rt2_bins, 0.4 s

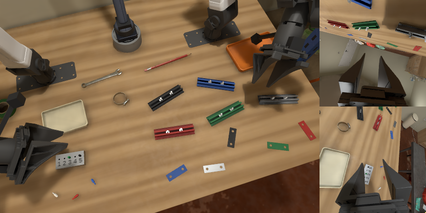R 338 -231 124, 17 71 -68, 79 32 52, 52. L 332 314 109, 67 -47 -57, 45 87 -19, 40. Camera 532 -24 639, -37 9 -93, 29 96 -2

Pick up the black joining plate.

0 134 177 122 79 95 212 78 141 116 121 141 138 120 119
